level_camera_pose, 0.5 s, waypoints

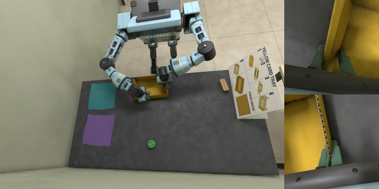R -202 1218 446, 40 91 2, 3 1 -100, 2. L -65 1211 547, 0 100 -1, -100 0 -3, 32. Base. Camera 2036, -20 91 36, 98 21 0
R449804362540591502503501400002 L484803387500600499400500497032 B500500500

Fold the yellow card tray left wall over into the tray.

R449807362540591502503501400000 L485803387500600500400500497016
